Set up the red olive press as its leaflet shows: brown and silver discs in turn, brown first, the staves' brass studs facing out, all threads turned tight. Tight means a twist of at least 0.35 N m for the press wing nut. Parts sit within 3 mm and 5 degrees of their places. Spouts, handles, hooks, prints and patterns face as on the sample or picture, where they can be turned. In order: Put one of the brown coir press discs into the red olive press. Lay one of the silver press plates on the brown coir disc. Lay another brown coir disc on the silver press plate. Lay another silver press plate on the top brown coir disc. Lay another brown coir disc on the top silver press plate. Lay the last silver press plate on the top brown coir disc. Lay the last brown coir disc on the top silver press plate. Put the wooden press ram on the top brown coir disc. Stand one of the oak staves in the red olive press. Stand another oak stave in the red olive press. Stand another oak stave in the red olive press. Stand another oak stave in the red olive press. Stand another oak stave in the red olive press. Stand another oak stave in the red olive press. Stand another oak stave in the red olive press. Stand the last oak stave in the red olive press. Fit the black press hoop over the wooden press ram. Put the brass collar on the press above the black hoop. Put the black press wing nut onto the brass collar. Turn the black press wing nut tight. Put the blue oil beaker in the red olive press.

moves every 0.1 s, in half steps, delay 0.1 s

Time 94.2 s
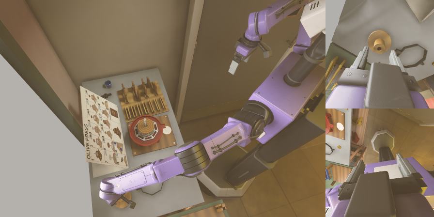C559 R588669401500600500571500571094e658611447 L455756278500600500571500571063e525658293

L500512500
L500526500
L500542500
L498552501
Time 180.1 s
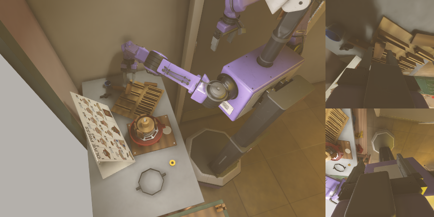C559 R575669434500600500584500554094e653611465 L452758449493593464599504490043e496669405

L499526491492510491500
L499538487492510491500
L499538487494508494500
L499536487
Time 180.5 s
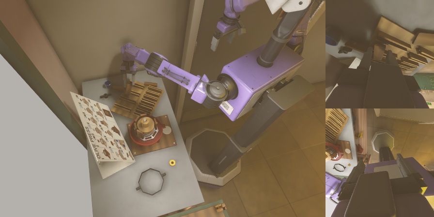C559 R575669434500600500584500554094e653611465 L452762447495592461599499486043e497673407

L499530487
L499520491
hold
hold
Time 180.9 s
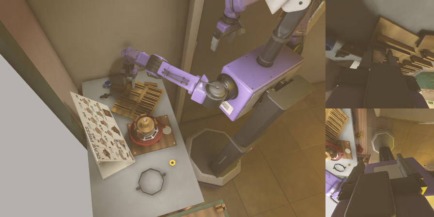C559 R575669434500600500584500554094e653611465 L451767445495591460599499485043e497677407

L500500500500500500497
hold
L500498500500500500497
hold
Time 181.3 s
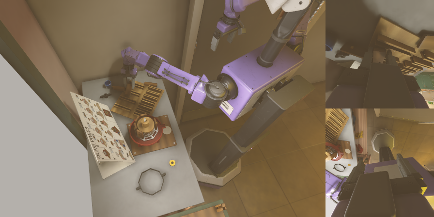C559 R575669434500600500584500554094e653611465 L451767445495591460599499485037e497677407

L500500500500500500497
hold
L500500500500500500497
hold
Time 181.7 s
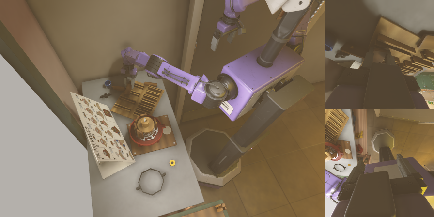C559 R575669434500600500584500554094e653611465 L451767445495591460599499484033e497677407

L500500500500500500497
hold
hold
L502500499500500500497
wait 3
L500480500
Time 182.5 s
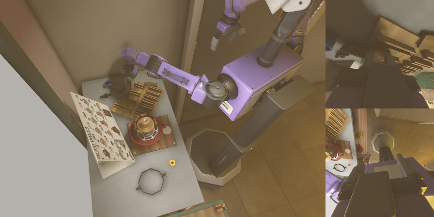C559 R575669434500600500584500554094e653611465 L451767445495591460599499484032e497677407

L500462500503500498500
L500444493514500496500
L504442483528502492500
L506450475539504490500
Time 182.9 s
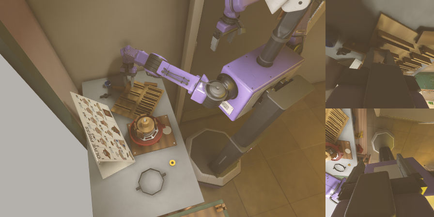C559 R575670435500600500584500554094e653611465 L451763445496592462599498484032e495672405

L509462473544504487500e458450373
L509474473545504486500e466470368
L508480476547504484500e471492369
L509482477548506486500
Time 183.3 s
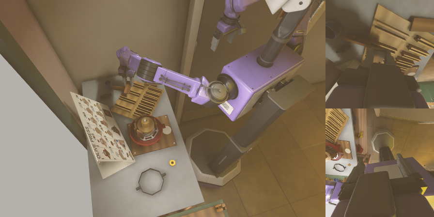C559 R575669434500600500584500554094e653611465 L452756441501599485598496482032e488662385

L509484477546506487500
L510484475546506487500
L510484475546504487500
L509484473548504486500
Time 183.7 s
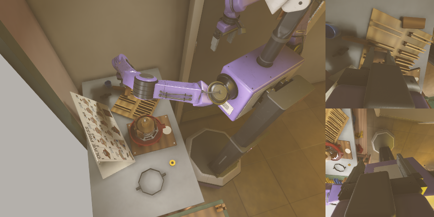C559 R575669434500600500584500554094e653611465 L454753437509599512597494477032e486663364

L507484474548504486500
L507484474545504486500
L509484473545506486500
L509486473546506487500
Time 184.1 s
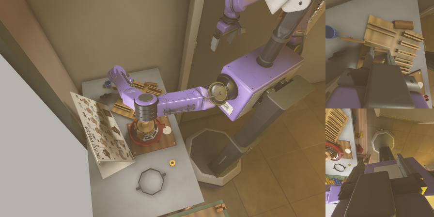C559 R575669434500600500584500554094e653611465 L455750432517591538596493473032e488671345

L509486473548506486500
L508486471548504486500
L508486471546504487500
L507486470546504487500
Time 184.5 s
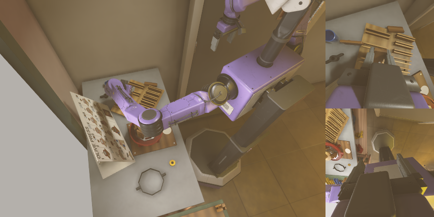C559 R575669434500600500584500554094e653611465 L456747428525576560594494468032e493679333

L510486470546506487500
L509488469548506486500
L508494471545506486500
L505506478534504490500
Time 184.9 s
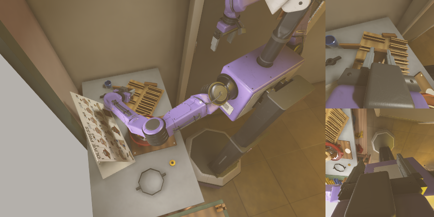C559 R575669434500600500584500554094e653611465 L458745423532555577593496464032e497684327

L503516486520502494500
hold
hold
L501502502502500499500
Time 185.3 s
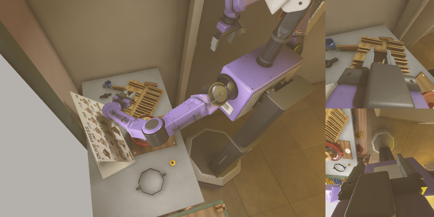C559 R574669434500600500584500554094e653611465 L458747419536540584592498462032e496684327

hold
hold
hold
hold
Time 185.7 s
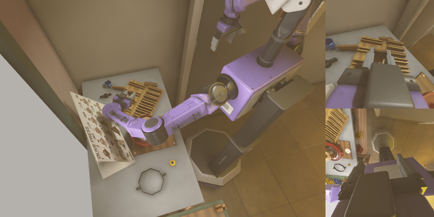C559 R575669434500600500584500554094e653611465 L458747420536539584592498462032e496684328

L500508500498500501500
L499516498
L499526498
L497528499
L500528500
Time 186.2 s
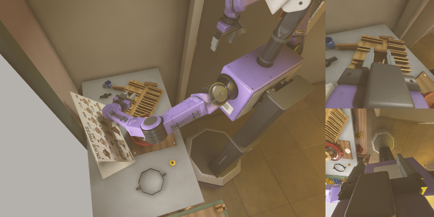C559 R575669434500600500584500554094e653611465 L458749419536540584592498462032e495683330

L500524500
L500518500
hold
hold
